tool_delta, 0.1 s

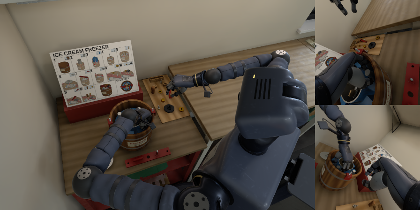R 113 760 679, -43 90 4, -90 -43 7, 6, tips 15 32 125, 15 62 126, 6 44 74, -10 40 66, -22 39 59. L -10 901 583, 4 100 1, -43 2 -90, 30, tips 15 -24 124, 24 -69 125, 6 -69 125, -10 -40 66, -22 -40 59. Base. Camera 1063, 5 78 62, 100 -6 0

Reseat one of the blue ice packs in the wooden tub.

R500500500500500500501t500500500i500500500m500500500r500500500l500500500 L501500478500500500501t500501500i500500500m500500500r500500500l500500500
